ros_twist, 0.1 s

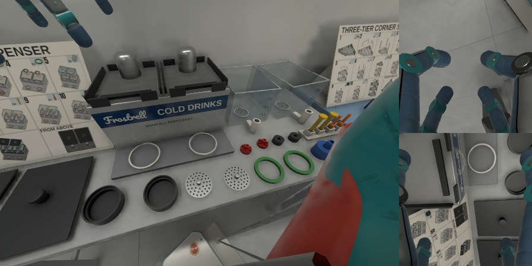R 424 -47 1063, 8 -21 -98, -21 95 -22, 126, tips 0 -73 123, 72 0 123, 0 72 123, -72 0 123. L 273 429 943, 1 0 -100, 0 -100 0, 45, tips 0 30 123, 29 0 123, 0 -29 123, -29 0 123. Base. Head -40 47. Camera 138 -51 1094, 52 -44 -73, -64 -77 0

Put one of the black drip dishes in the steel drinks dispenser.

right_twist: {linear: {x: -0.139, y: 0.214, z: -0.224}, angular: {x: 0.33, y: 0.11, z: 0.34}}
right_gripper: {position: 0.126}
right_thumb: {thumb_x: 0.000, thumb_y: 0.000, thumb_z: 0.000}
right_index: {index_x: 0.000, index_y: 0.000, index_z: 0.000}
right_middle: {middle_x: 0.000, middle_y: 0.000, middle_z: 0.000}
right_ring: {ring_x: 0.000, ring_y: 0.000, ring_z: 0.000}
left_twist: {linear: {x: 0.000, y: 0.000, z: 0.000}, angular: {x: 0.00, y: 0.00, z: 0.00}}
left_gripper: {position: 0.046}
left_thumb: {thumb_x: 0.000, thumb_y: 0.000, thumb_z: 0.000}
left_index: {index_x: 0.000, index_y: 0.000, index_z: 0.000}
left_middle: {middle_x: 0.000, middle_y: 0.000, middle_z: 0.000}
left_ring: {ring_x: 0.000, ring_y: 0.000, ring_z: 0.000}
cmd_vel: {linear: {x: 0.000, y: 0.000}, angular: {z: 0.00}}
head: {pan: 0.00, tilt: 0.00}
